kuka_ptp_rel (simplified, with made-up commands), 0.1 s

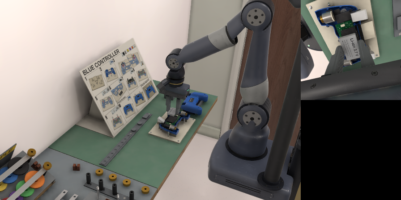R joints -5 13 111 0 56 -85, 372 26 86, -1 0 -100, 100 -1 -1, 30. Torso joints 459. Base. Camera -60 1180 858, 36 -78 -51, -90 -44 4

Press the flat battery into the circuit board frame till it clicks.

PTP_REL {A1 -0.02, A2 0.17, A3 -0.05, A4 0.00, A5 -0.12, A6 0.02}
GRIP(19.8)
